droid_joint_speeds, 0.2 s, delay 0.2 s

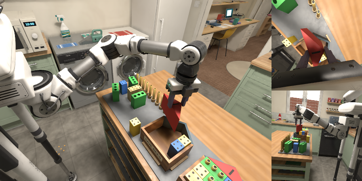R joints -12 114 84 82 66 100 37, 696 -297 207, -1 1 -100, 93 -36 -1, 50. Torso joints 607. Base. Camera 316 -536 606, 45 63 -63, 83 -55 4

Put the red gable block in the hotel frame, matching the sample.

[0.19, -0.01, 0.12, -0.24, 0.02, -0.02, -0.35, 0.64, 0.000, 0.000, 0.000, 0.00]
